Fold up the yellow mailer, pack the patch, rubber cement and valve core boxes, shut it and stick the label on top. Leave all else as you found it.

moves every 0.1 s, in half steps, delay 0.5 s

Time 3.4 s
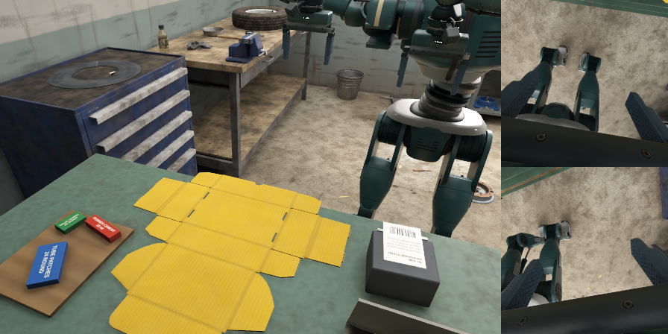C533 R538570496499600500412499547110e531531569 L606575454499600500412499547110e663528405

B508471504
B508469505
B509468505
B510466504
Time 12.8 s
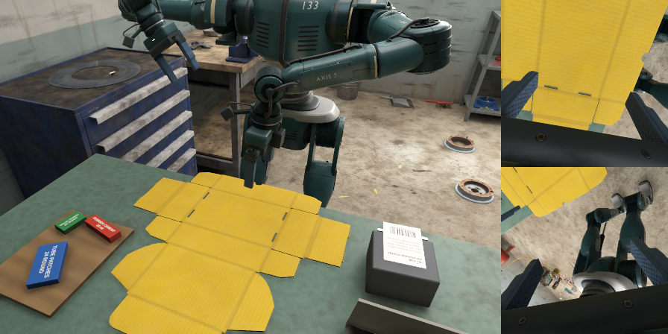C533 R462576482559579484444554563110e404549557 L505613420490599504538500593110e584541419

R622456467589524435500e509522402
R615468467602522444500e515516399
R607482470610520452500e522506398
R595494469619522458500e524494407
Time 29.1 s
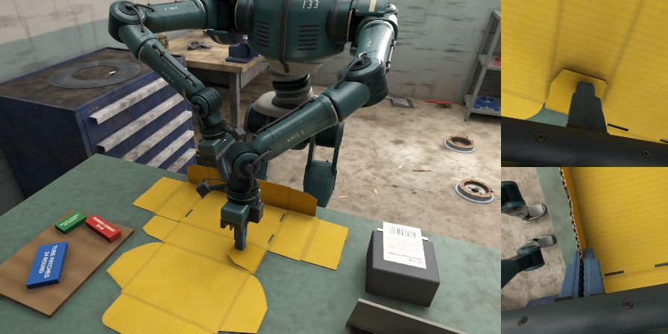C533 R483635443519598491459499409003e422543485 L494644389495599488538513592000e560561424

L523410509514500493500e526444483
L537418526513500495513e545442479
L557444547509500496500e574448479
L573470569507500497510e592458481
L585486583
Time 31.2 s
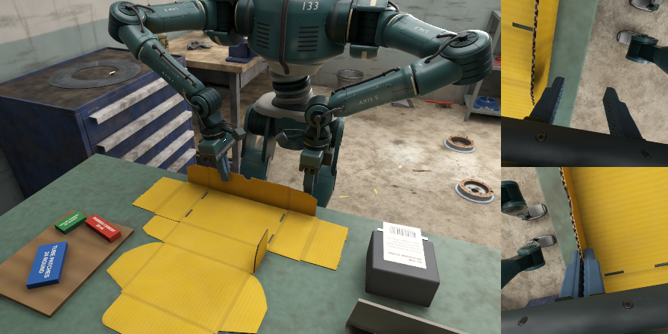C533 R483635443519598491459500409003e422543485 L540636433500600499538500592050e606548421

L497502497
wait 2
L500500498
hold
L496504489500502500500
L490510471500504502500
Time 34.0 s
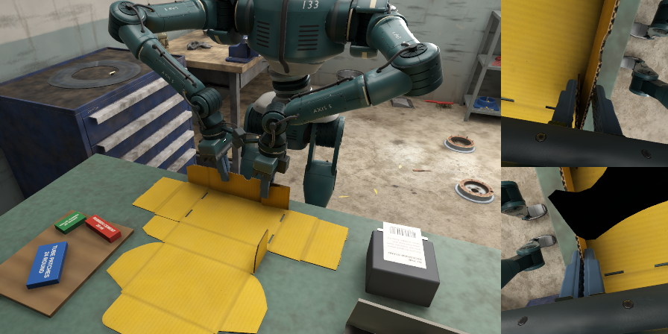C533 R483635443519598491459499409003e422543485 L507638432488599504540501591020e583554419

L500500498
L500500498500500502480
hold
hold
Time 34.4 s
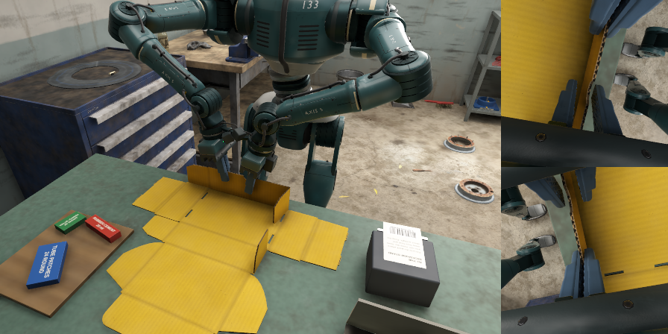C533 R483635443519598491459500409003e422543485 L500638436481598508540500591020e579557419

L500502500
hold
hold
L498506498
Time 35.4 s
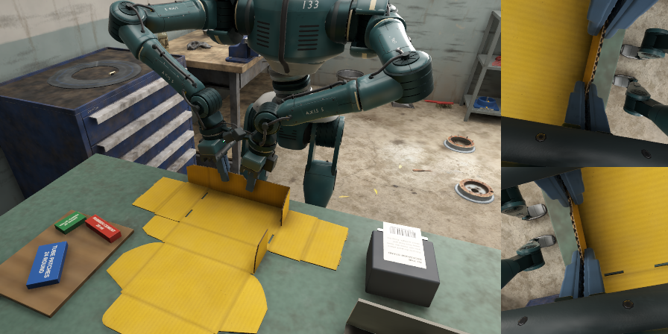C533 R483635443519598491459500409003e422543485 L500637436480598508541501591002e580556419

R466506515506498509500
R431492526508500518525
R411490532510504522500e472488535
R408492529509504524500e472494537
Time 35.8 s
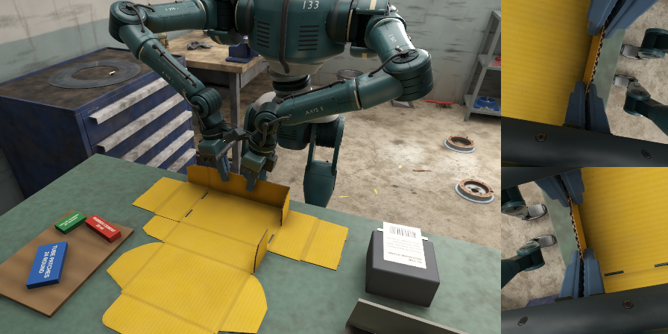C533 R483636444519598491459500409009e422543485 L500637436480598508541501591002e580556419

R421496506508502518500e483494523
R439498479
R461500463
R480502459
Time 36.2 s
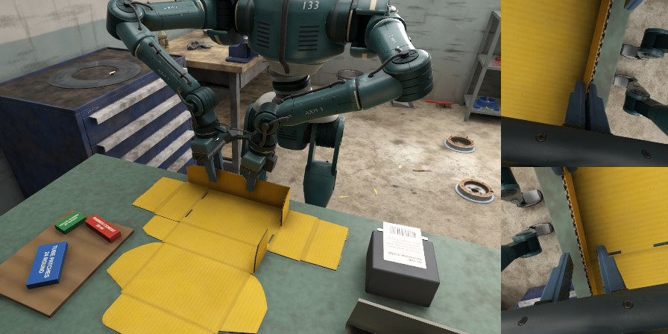C533 R472635449508600496459500409038e418541490 L500637436480598508541501591002e580556419

R496500452500500502500
R507500448
R521500451498500498500
R533502458496500491500 L502518500500502498500
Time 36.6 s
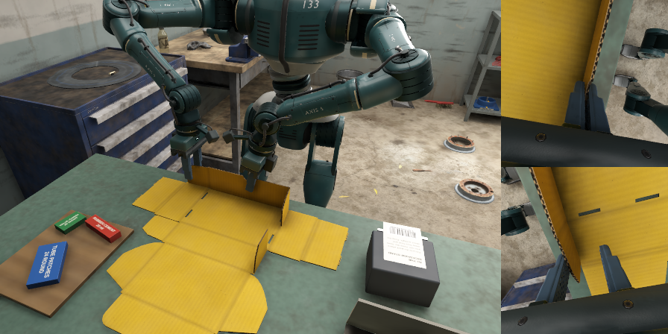C533 R458634447501600500458500409039e416540493 L500637436480598508540501592002e579556419

R542502468495500487500e514508484
R548502477493500484500e511506488
R551502492493502486500
R548502506493502486500
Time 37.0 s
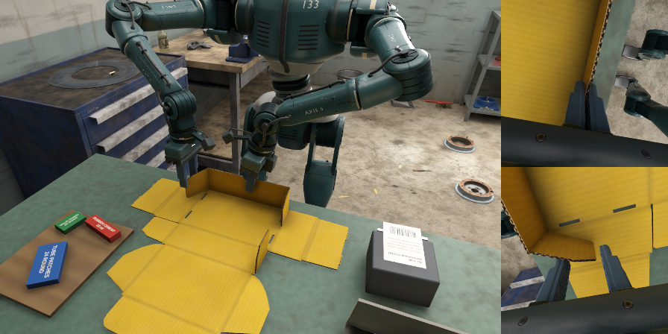C533 R460634437501600500458500409039e420542488 L500637435480598507540501592002e579556419

R540500513496500489500
R530500514497500493500
R518502512
R508502510
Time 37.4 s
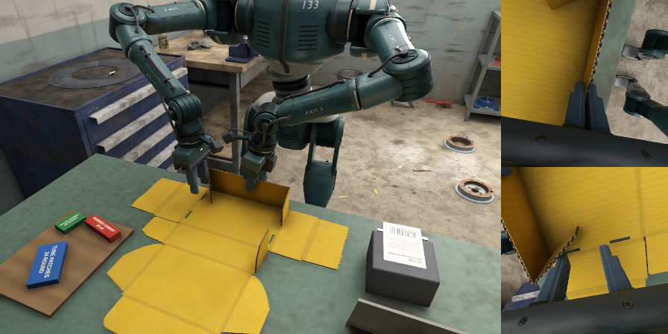C533 R469634433510599495458500409038e422544485 L500637435480598508540501592002e579556419

R503502505500500498500
L502518500
hold
hold
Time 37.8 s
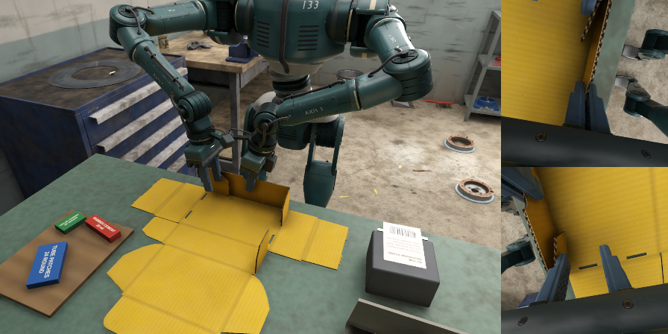C533 R476634435515599492458500409038e422545485 L500637435480598508540501592002e579556419

R490470492508500512493
R474440480513498525485
R450438467511494525500
R428464462507492516488e504476499
R407484458505488507500e492494509
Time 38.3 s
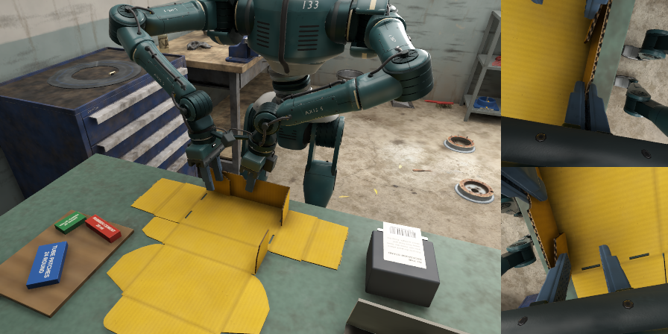C533 R476634436516598492457499410037e421545486 L500637435480598507540502592002e580556419

R393496453502486502494e485506515
R388502452500484500500
R388504452500484500493
R399516456500486502500
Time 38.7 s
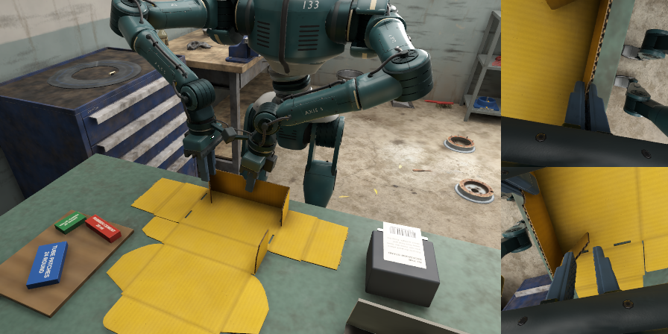C533 R469624431502600499460500408018e424538483 L500637436480598507540501592002e579556419

R416534464500488502500
R448564477500492502500
R476588487500496500500e521552480
R495596495e522554482
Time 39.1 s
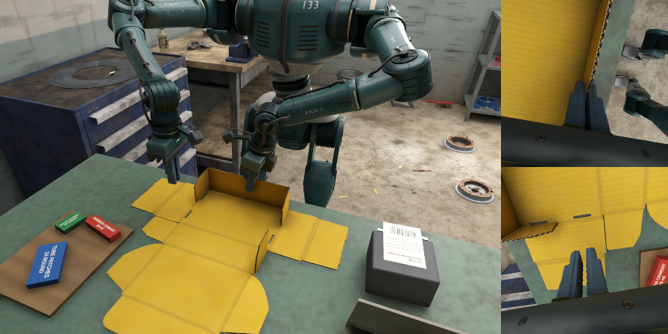C533 R446623422501600500470500405003e422541486 L500637435480598507540501592002e579556419

R501584496e521548488
R502558498e517530489
R500532498e509516496
R500514498
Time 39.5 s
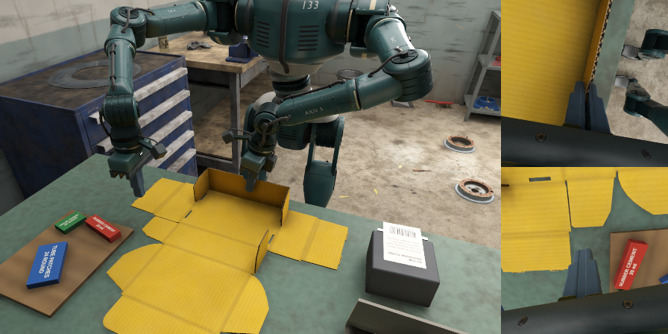C533 R431632416500600500477501403000e424550483 L500637435480598508540501592002e579556419

hold
hold
R508504490500498500500
R516502481496496501500
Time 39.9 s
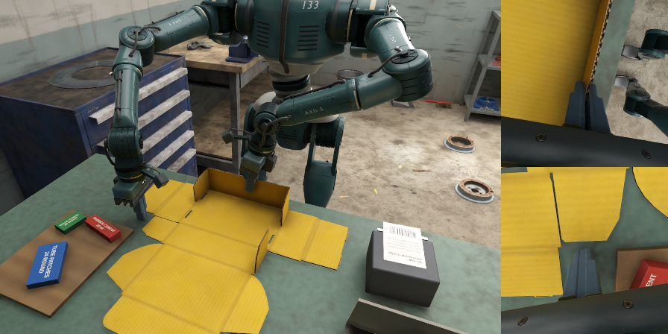C533 R431647416500600500477501403000e428557481 L500637435480598508540501592002e579556419

R514500483479496510500
R504498489459500518500
R509496496456520507500
R513494499466546489500e466482534
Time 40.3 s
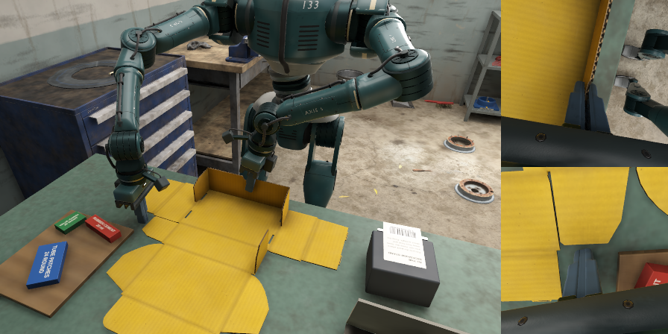C533 R431648415500600500477500403000e428558480 L500637435480598507540501592002e579556419

R516492499476540468500e468496536
R519486496479512455500e461512551
R522478492482496459500e465516550
R525470489487494473500e479508530
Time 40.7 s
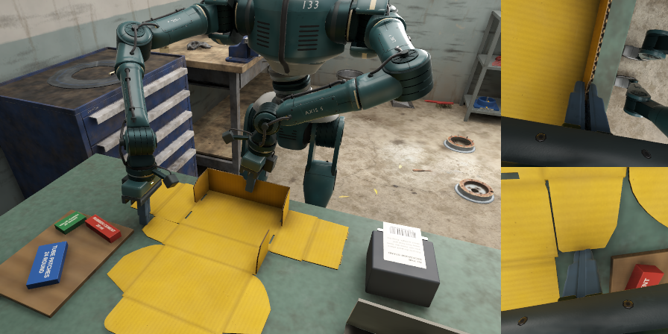C533 R432647414490597479474477406000e423553485 L500638435480598507539501592002e580556419

R532466486e495490505
R534464487500498500500
R529470488509500508500
R527476487518498512500
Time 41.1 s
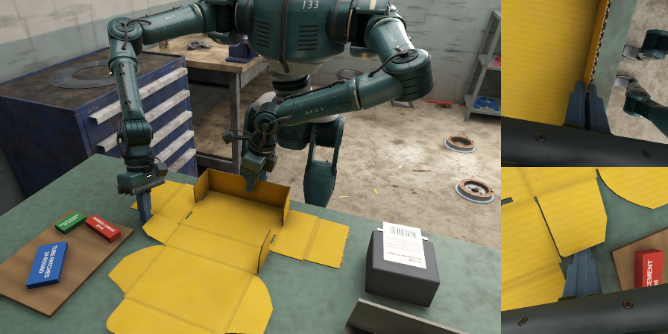C533 R434644413508593464453472416000e415554494 L500638435480598507539501592003e580556419

R530480486521496515500
R537480481523498517500
R543484479521498515500
R550490478520498512500
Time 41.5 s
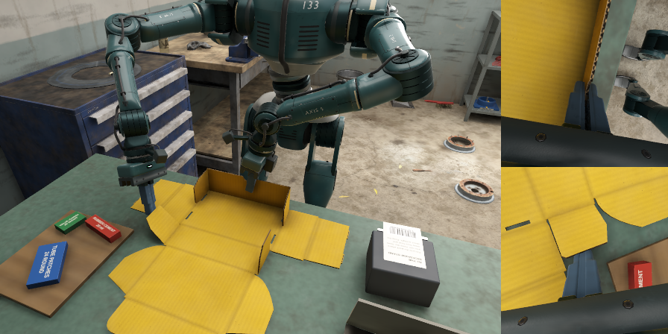C533 R440636411510593466454474415000e416550493 L500638435480598507539501592002e580556419

R550500476516500512500
R550512476512500509500e563506454
R547522479507500504500
R541530482
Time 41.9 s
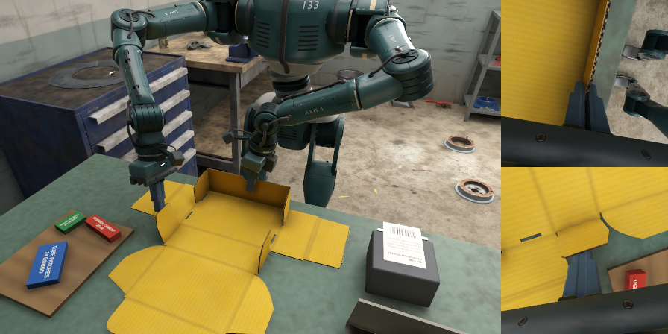C533 R448632408501598479458482411000e425547482 L500638435480598507539501592002e580556419

R532538486
R523538487
R516538491
R511534494
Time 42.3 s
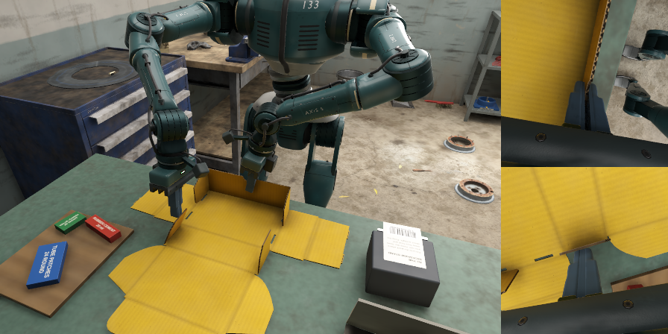C533 R458634403496599489459488409000e438548472 L500638435480598507539501592002e579556419

R507528495
R503520497
R500512498
hold
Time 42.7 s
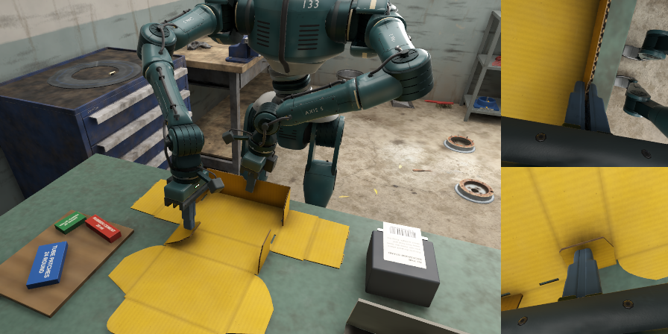C533 R464641401496599489459488409000e444554469 L500638435480598507539501592002e579556419

hold
R496482499504500499514
R494456499509500498528
R492440498511500496500e497464497
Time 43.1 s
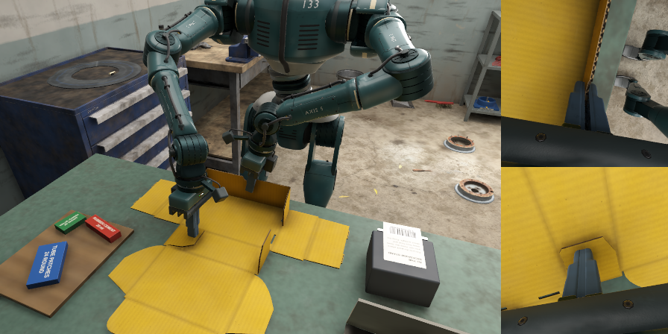C533 R465645400495599489459488409000e446557469 L500638435480598507539501592002e579556419

R490438500511500494533
R487446501511500496500
R483458504509500498530
R478470506
R472478506502500498526
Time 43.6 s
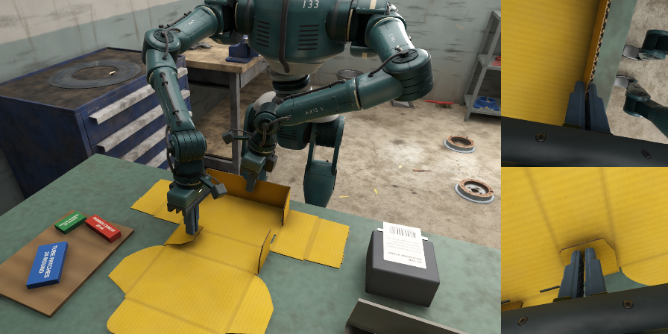C533 R464639400497600493459492409014e445553468 L500638435480598507539501592002e580556419

R472486508
R469494510502500498522
R469498510
R467504509500500500514
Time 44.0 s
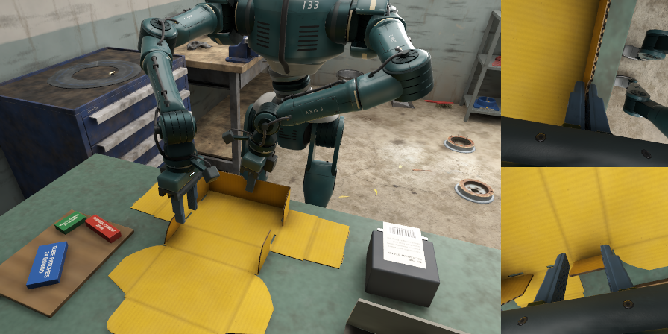C533 R461628401500600499459499409050e443548469 L500638435480598507539501592002e580556419

R472526508
R478552506e500520500
R489572504
R496574499
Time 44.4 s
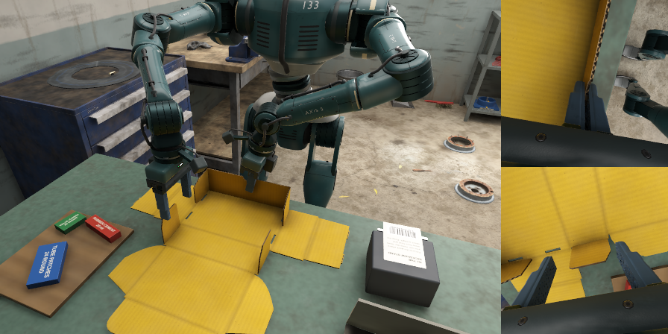C533 R455625403500600500459501409084e438547472 L500638435480598507539501592002e580556419

R500552500
hold
R498502498
hold
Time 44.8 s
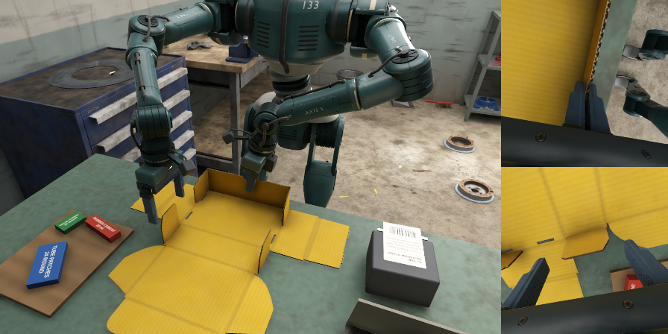C533 R450632405500600500459500409094e437551473 L500638435480598507539501592002e579556419

R500502498500500500488
R506502493500498500500
R509502488500496500460
R506502489500498500460
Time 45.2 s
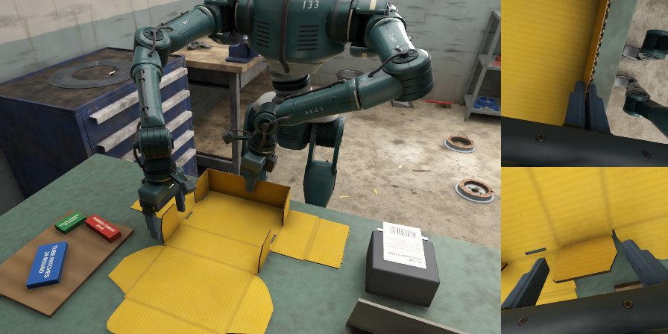C533 R450640405500600500459500409094e439555472 L500638435480598507539501592002e579556419

R501502496502500500460
R498502498500500500460
R498502500498500502490
R500498502484500507490
R501492506468500514490
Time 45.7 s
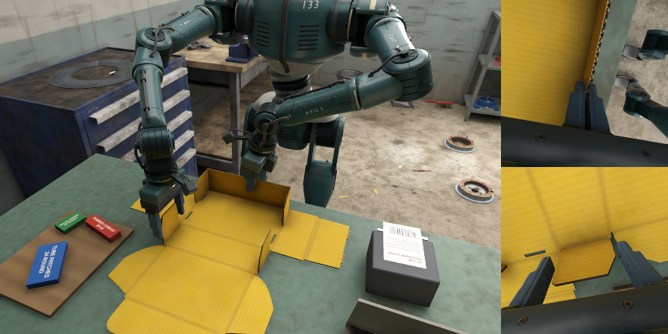C533 R451640404500600500461500408071e441556471 L500638435480598507539501592002e579556419

R500490510453498519500
R501488515446498521500
R504492517449498520500e473456521
R506494518451498520500e480486516
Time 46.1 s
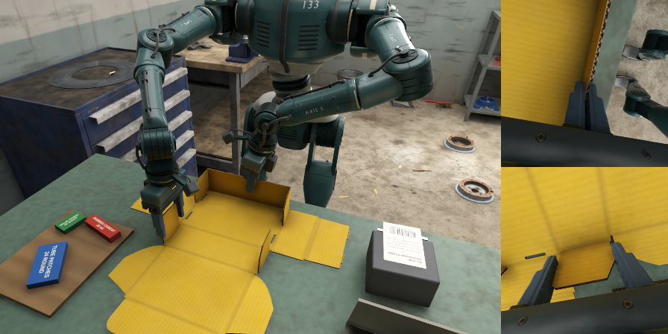C533 R452640404499600499461498408066e439554472 L500638435480598507539501592002e579556419

R511492525476496509522e477502520
R515490536516498493500e475506521 Le496506501
R523486548546496483526e485498515 Le496506501
R521478547558498478500e494490507
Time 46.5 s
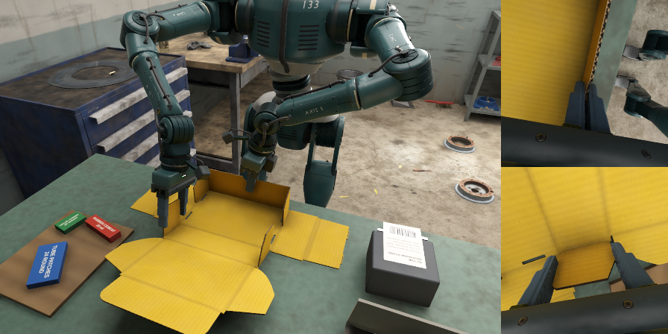C533 R453637407484592465463461416066e429544478 L500638435480598507539501592003e580556419

R519476543556498477495e502490498
R516480538549500480500e508498493
R516486532538500486484e508504493
R512498529524498491500e505502495
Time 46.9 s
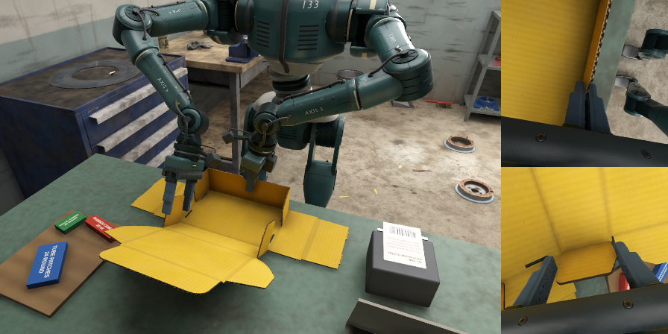C533 R455634412482589458464454419085e425544482 L500638435480598508540501592002e579556419

R511508527513498495500e500500500
R510514529e495502505
R510518529504500499495
R507522524
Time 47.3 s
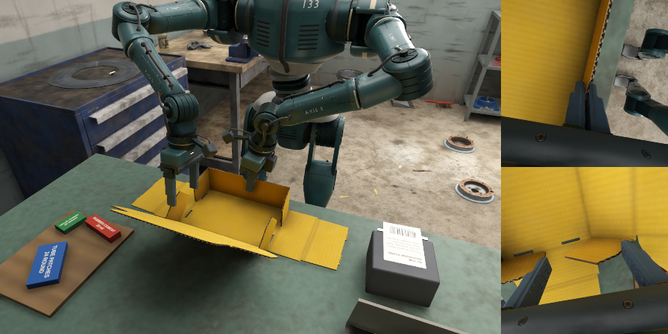C533 R459629420497600492461491409083e426543481 L500638435480598508540501591002e579556419

R504524519504500499490
R503526517
R499524512504502499487
R498524508
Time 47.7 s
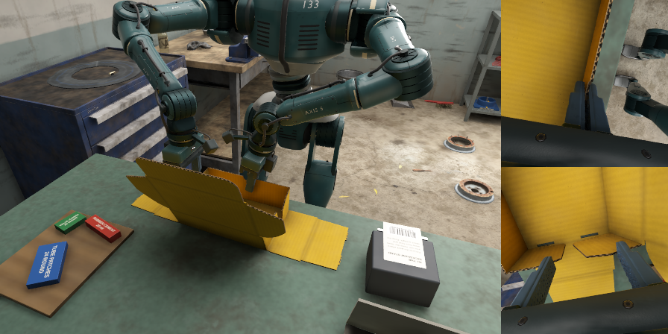C533 R461628425500600498461498408073e425542482 L500638436480598508540501591002e579556419

R497522503
hold
hold
L502512502498502500513
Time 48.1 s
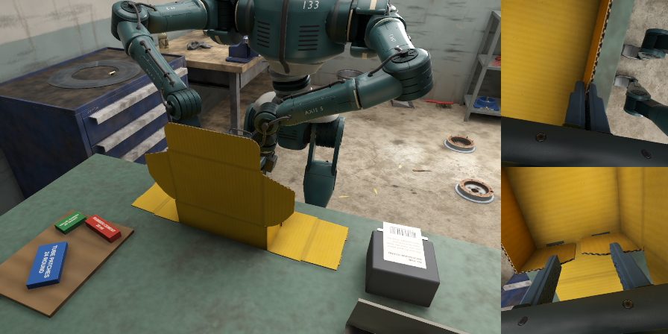C533 R463630429500600498461499408058e424542483 L500638435480598508540501591002e579556419

L504500501
L513464497
L524424485500496500500
L541422470500484498500
L557444455501468494495
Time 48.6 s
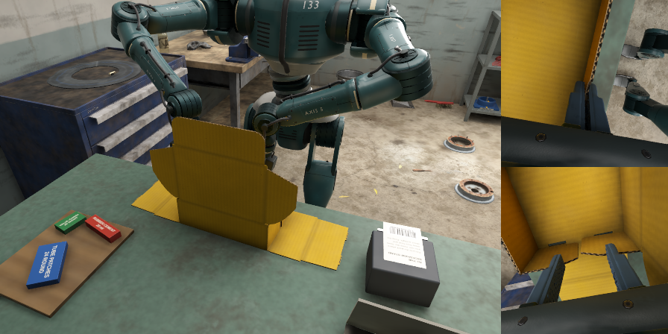C533 R463630429500600499461499408052e424543483 L500638435480598508540500591002e579556419

L575474436504444491500
L590496421504426489496e578486508
L598506413505418487500e577486514
L599506409503416486500e568490515
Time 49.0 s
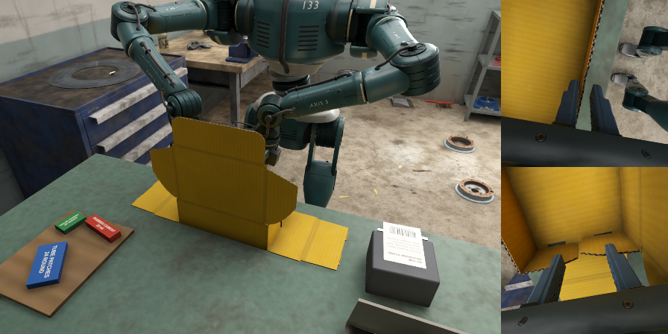C533 R463630429500600499461499408051e424543483 L504628434481598507539501592015e587549419

L601506411503416486500e561494519
L600508413505416487493e554498518
L598514414505420487500e540502515
L593524420502428488500e527506510
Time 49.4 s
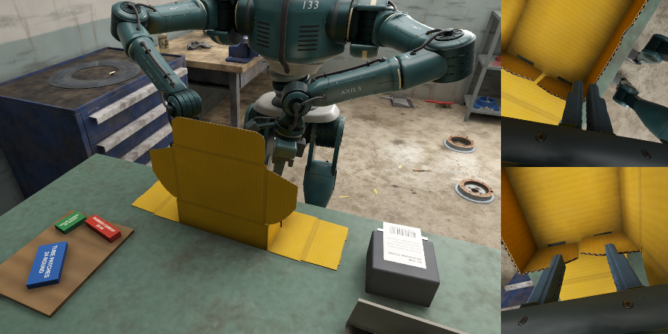C533 R463630429500600499461499408051e424542483 L521623420485599502496497600006e603545420

L572554440502454490500e509520504
L547580461501480494500e496532499
L523594480
L508588491498504500500
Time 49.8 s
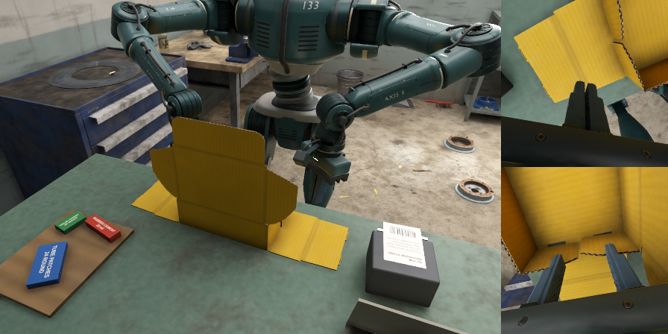C533 R463630429500600499461499408051e424542483 L542624401494600499438497578000e614545424

L500562498
L500534498500502500500
L498514498
hold
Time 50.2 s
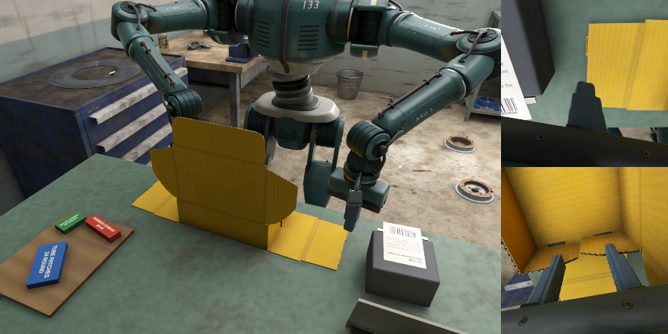C533 R463630429500600499461499408051e424542483 L557639389500600499418500557000e614551424

hold
L489504504
L482502508496500501500
L484500507475500511500
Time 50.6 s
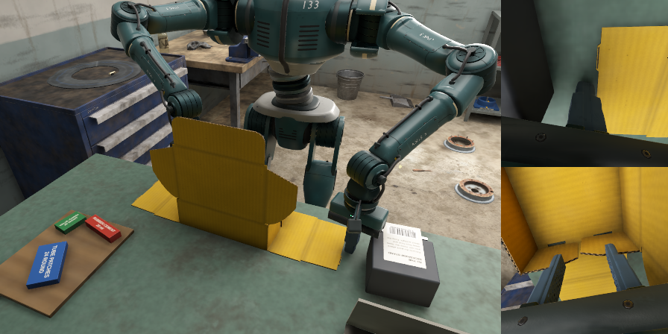C533 R463630429500600499461499408051e424543483 L557647389500600499419500558000e612555424

L491496504457496521500
R497522503 L488494508467472530500e552496523
L488492510491452535500
L486484509510468539500
